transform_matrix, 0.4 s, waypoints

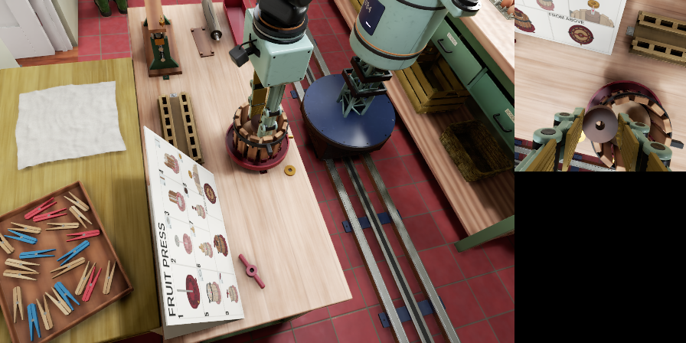R 701 501 223, 1 2 -100, 10 -99 -1, 44. Camera 889 945 816, -21 -45 -87, -96 25 11
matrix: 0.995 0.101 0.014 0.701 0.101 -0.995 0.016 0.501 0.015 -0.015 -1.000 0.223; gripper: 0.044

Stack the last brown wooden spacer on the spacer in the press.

matrix: 0.999 -0.034 -0.002 0.674 -0.034 -0.999 0.001 0.441 -0.002 -0.001 -1.000 0.231; gripper: 0.034
